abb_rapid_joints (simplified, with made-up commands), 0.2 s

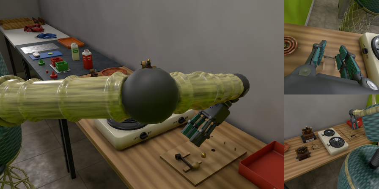R joints 118 61 44 81 128 113 -149, 621 -558 147, -69 19 -70, 29 96 -3, 42. Torso joints 631. Base. Camera 22 -1004 667, 57 69 -44, 77 -64 -1
MoveAbsJ [118.1,61.3,44.5,81.5,127.9,113.2,-149.1], v10, fine, tool0;
g_MoveTo 41.8;
Set_torso [630.7];
Set_base [0.0,0.0,0.0];

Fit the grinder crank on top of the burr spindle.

MoveAbsJ [114.8,61.0,43.9,78.7,126.1,112.8,-155.1], v300, fine, tool0;
Set_base [0.1,0.0,0.0];
